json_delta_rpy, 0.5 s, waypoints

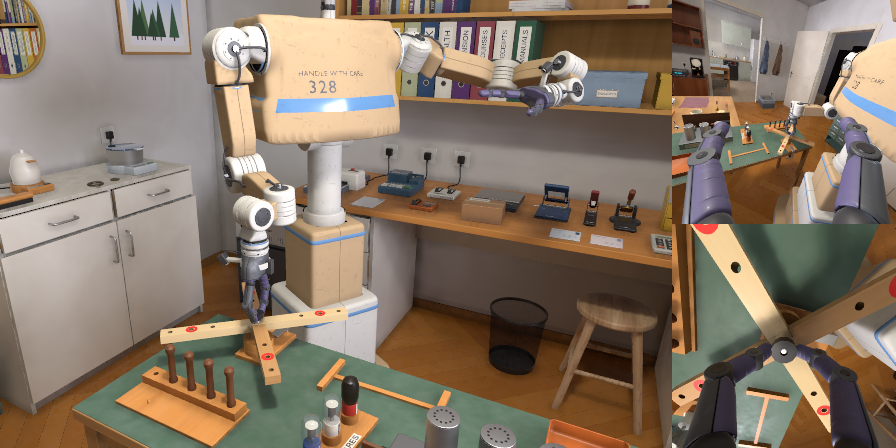R 270 -330 109, 0 0 -100, -67 74 0, 23, tips 0 -20 146, 0 20 146. L 375 294 556, 2 -100 -7, -97 -3 22, 126, tips 0 75 146, 0 -74 147. Base. Camera 1204 -711 666, -80 50 -33, 53 85 1

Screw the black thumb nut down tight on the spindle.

{"right": {"position": {"x": -0.4, "y": -0.2, "z": 0.6}, "rotation": {"roll": -0.2, "pitch": -0.1, "yaw": 44.5}, "grip": 0.26, "thumb": {"thumb_x": 0.0, "thumb_y": -5.2, "thumb_z": 0.3}, "index": {"index_x": 0.0, "index_y": 4.2, "index_z": 0.3}}, "left": {"position": {"x": -0.2, "y": 0.1, "z": 0.0}, "rotation": {"roll": 0.0, "pitch": 0.1, "yaw": 0.0}}}
